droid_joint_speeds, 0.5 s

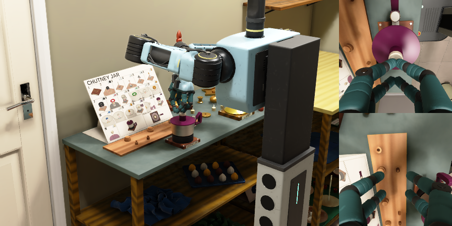R joints 67 31 -73 90 -110 94 58, 499 -120 131, 0 1 -100, -100 5 0, 36, tips 19 -26 131, 19 26 131, -19 26 131, -19 -25 131. L joints 97 12 -107 103 -87 84 -93, 382 19 152, 2 19 -98, -100 4 -1, 0, tips 18 6 131, 19 -5 131, -19 -7 131, -19 5 131. Torso joints 739. Base. Camera -919 1446 887, 64 -67 -36, -73 -69 -1

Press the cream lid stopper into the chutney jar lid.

[0.00, -0.01, 0.00, -0.02, 0.00, 0.00, -0.01, 0.68, 0.000, 0.000, 0.000, 0.000, 0.000, 0.000, 0.000, 0.000, 0.000, 0.000, 0.000, 0.000, 0.00, 0.00, 0.00, -0.01, 0.00, 0.00, -0.01, 1.00, 0.000, -0.005, -0.002, 0.000, 0.007, -0.005, 0.000, 0.008, -0.005, 0.000, -0.008, -0.004, -0.002, 0.000, 0.000, 0.000]
